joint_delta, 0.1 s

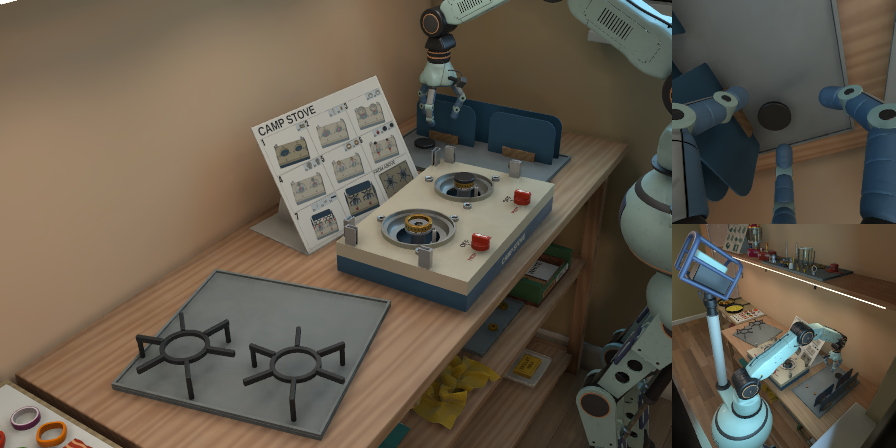R joints 8 50 66 1 59 -47, 624 -85 946, -1 0 -100, 78 62 0, 70, tips 0 -43 146, 37 21 146, -37 22 147. Torso joints 309. Base. Camera -269 1634 1714, 51 -71 -49, -82 -57 -4

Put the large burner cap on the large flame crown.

R514578381501536521501t500500500i500501500m500500500 B500500500
